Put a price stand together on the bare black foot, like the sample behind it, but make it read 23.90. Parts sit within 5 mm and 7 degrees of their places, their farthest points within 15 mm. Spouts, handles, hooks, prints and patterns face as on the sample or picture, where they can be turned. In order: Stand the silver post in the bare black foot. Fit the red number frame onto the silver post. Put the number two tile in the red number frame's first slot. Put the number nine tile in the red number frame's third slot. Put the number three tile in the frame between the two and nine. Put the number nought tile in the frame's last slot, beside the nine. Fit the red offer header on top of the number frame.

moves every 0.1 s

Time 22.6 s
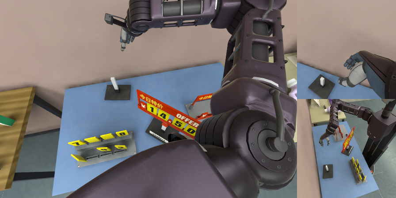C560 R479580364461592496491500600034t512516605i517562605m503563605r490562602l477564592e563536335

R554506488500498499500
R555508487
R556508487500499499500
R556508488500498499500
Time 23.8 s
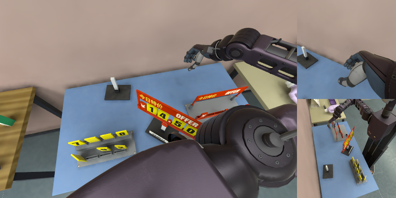C560 R547594350464593495485500599034t512516605i517562605m503563605r490562602l477564592e610549281

R551522487e506503458
R550525486e503503463
R548527486500499499500
R546529486500498499500
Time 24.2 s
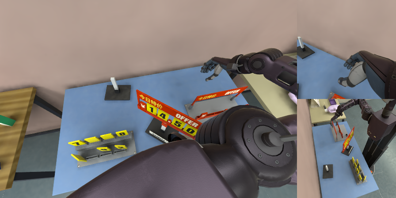C560 R567605345464593494483500599034t512516605i517562605m503563605r490562602l477564592e612551265

R545531486
R542532486500498499500e497518481
R541534486e496523485
R540536486e494528487
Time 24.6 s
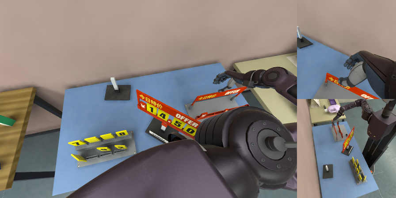C560 R586618339464593494481500598034t512516605i517562605m503563605r490562602l477564592e611557257

R539537486500499498500
R537539486500498498500
R534539486
R531539487
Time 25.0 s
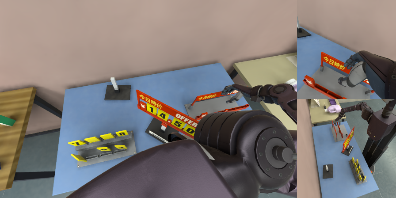C560 R601634333465593493480500598034t512516605i517562605m503563605r490562602l477564592e608569254

R527536488500499499500
R522531490
R518526492
R513520494
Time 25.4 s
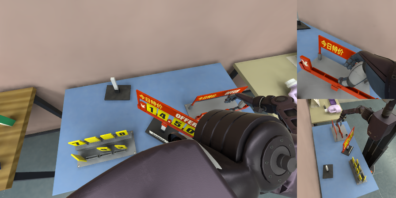C560 R609646329465594493479499598034t512516605i517562605m503563605r490562602l477564592e604578256

R509514495
R505509497
R502504499
hold
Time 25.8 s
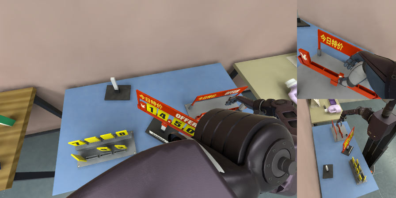C560 R613650328466594493479500598034t512516605i517562605m503563605r490562602l477564592e603581258

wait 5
R498499501
hold
hold
R498500501
hold
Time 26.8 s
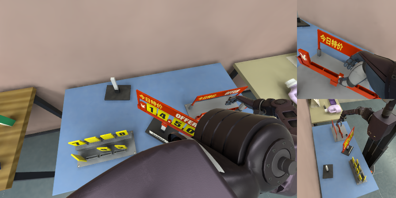C560 R612650328466594493479500598034t512516605i517562605m503563605r490562602l477564592e603581258

hold
R493509499
R488519498500499499500
R489523497
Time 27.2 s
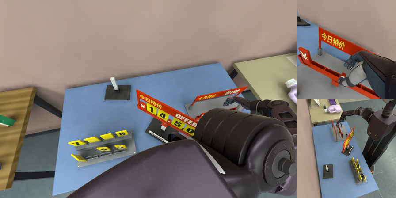C560 R610654328466594493479500598034t512516605i517562605m503563605r490562602l477564592e602583259

R493522498
R496519500
R498514501
R498508500
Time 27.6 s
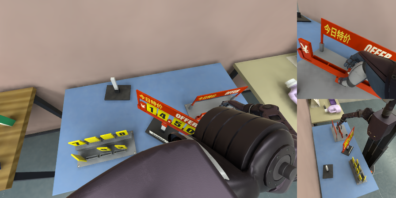C560 R609661328466594493478500598034t512516605i517562605m503563605r490562602l477564592e599588261

hold
hold
hold
Rt502513500i501492501m500490501
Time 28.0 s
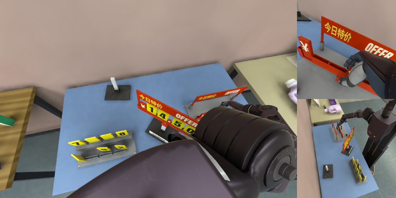C560 R609663327467594493478500598033t512516605i517562605m503562605r490562602l477564592e598589261

Rt502514500
Ri500491500m500490500
Ri499492499m500493499
hold
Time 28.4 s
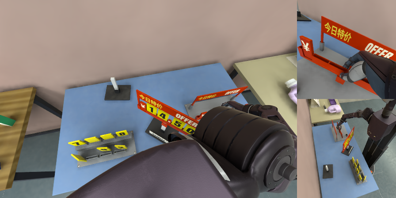C560 R609663327467594493478500598011t514528605i518551606m503551606r490562602l477564592e598589261

Rt500503499m500496499
Rt499504499i500495499m501495499
Rt499506498i500494498m501494498
Rt499508498i500493498m501493498
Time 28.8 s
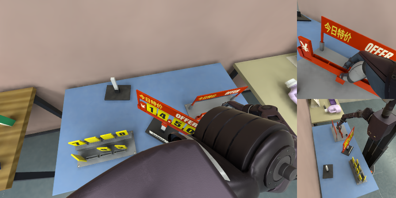C560 R609663327467594493478500598009t513527605i518549605m504549606r490562602l477564592e598589261

Rt500510496i500494497m500494497
Rt500513495
hold
hold
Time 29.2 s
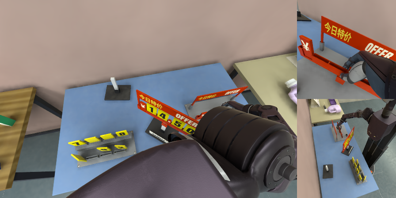C560 R609663327467594493478500598008t513528604i518549605m503549605r490562602l477564592e598589261

R499477501
R499454501
R499440500500502500500
R498440500500504501500e517461480
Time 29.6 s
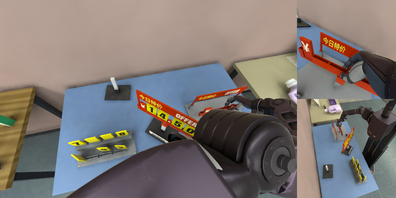C560 R609645327467594493480500598008t513528604i518549605m503549605r490562602l477564592e603580255

R495439503501505502500e514461483
R492442506501505502500
R487448511501505502500
R481455515501505502500
